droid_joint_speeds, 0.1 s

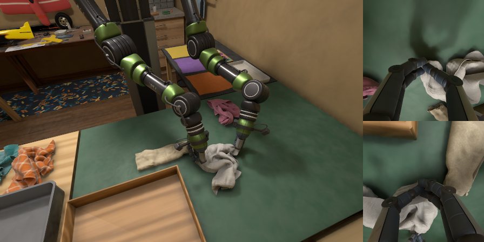R joints -31 36 43 -19 -43 -150, 650 89 34, -1 0 -100, -98 -18 1, 0, tips 0 -7 141, 12 -2 145, -12 -4 143. L joints 11 26 61 35 -67 115, 657 278 36, 0 1 -100, 71 -71 -1, 0, tips 0 7 144, 12 -2 146, -12 -3 147. Torso joints 678. Base. Camera 986 -65 600, -68 21 -70, 32 95 -4

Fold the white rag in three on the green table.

[-0.01, -0.05, 0.17, -0.01, -0.12, 0.01, 1.00, 0.000, 0.000, 0.000, 0.000, 0.000, 0.000, 0.000, 0.000, 0.000, 0.01, -0.04, 0.14, -0.04, -0.05, 0.15, 1.00, 0.000, 0.000, 0.000, 0.000, 0.000, 0.000, 0.000, 0.000, 0.000, 0.000, 0.000, 0.000, 0.00]
